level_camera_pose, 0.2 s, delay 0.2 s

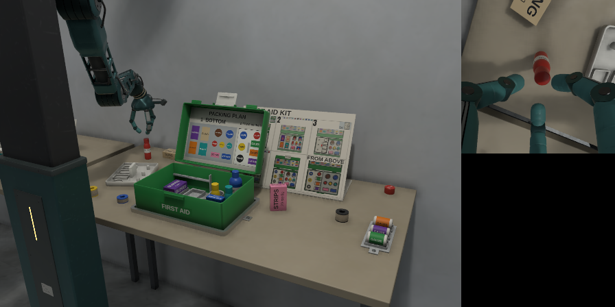R -386 457 1661, 0 100 0, -48 0 -88, 36, tips 0 -27 152, 23 13 152, -22 13 152. Base. Camera 1391, -1 33 94, 100 3 0
R404614665500600500452500412036t500500500i500500500m500500500 B500500500

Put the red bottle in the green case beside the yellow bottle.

R404620664500600500451500413037i501501500m499500500
